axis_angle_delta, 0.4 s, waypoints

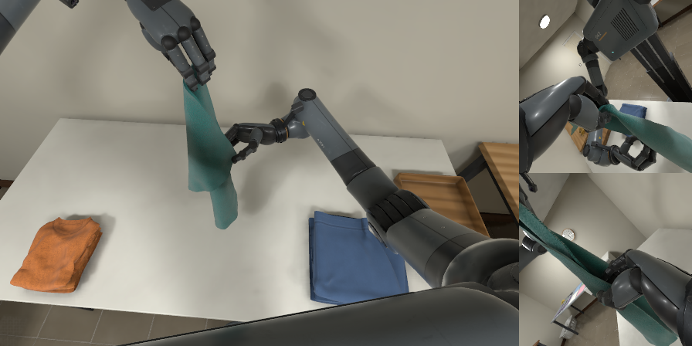R 504 -1 1185, -79 61 -5, 61 79 0, 15, tips 17 32 122, 25 62 124, 6 65 124, -14 63 121. L 503 44 1404, -8 -27 -96, 83 52 -22, 0, tips 16 -43 121, 24 -56 124, 6 -56 124, -13 -51 121. Base. Head -9 56. Camera 120 -11 1670, 55 -9 -83, -16 -99 0

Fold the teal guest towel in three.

right position: 0.1 0.0 0.0; rotation: -0.11 -0.13 -0.99 0.3; gripper: 0.3; thumb: 0.0 0.6 -0.2; index: -0.1 -0.3 -0.1; middle: 0.0 -0.3 0.0; ring: 0.0 -0.3 0.0
left position: 0.0 0.0 0.0; thumb: 0.6 -2.6 -1.4; index: -0.1 1.7 -0.8; middle: 0.0 0.9 -0.4; ring: 0.0 0.0 0.0
base: 0.0 0.0 0.0
head: 0.0 -0.1
